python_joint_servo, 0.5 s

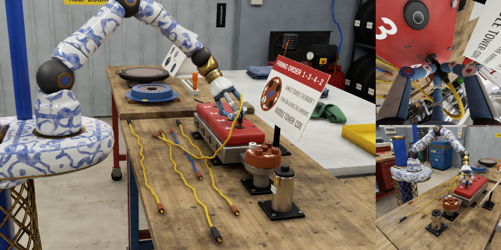R joints -33 45 -22 90 -40 39 92, 660 25 988, 42 -52 -74, 57 -48 67, 12, tips 0 -13 144, 14 6 144, -13 5 144. Torso joints 582. Base. Camera 150 -1378 1437, 22 92 -31, 97 -22 2
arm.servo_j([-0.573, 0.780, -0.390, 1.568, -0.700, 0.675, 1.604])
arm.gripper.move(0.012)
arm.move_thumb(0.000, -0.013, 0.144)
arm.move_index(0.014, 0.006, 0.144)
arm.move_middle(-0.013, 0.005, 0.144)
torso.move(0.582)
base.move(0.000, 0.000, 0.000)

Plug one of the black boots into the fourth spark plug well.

arm.servo_j([-0.572, 0.783, -0.389, 1.567, -0.699, 0.673, 1.604])
arm.gripper.move(0.000)
arm.move_thumb(0.000, -0.011, 0.143)
arm.move_index(-0.005, -0.001, 0.132)
arm.move_middle(0.006, 0.003, 0.133)
